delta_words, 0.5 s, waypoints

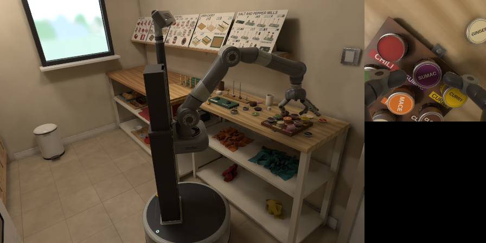R 631 623 1340, 11 99 10, 94 -7 -33, 53, tips 0 -39 162, 30 123 159, 0 37 164, -30 125 157. Base. Camera 675, -3 42 91, 100 8 0

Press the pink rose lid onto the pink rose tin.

R left 58 up 9 away 46 tipaway 3 cw 8 tipright 2 open 1t500501500i500503497m500500500r500499500 B500500500
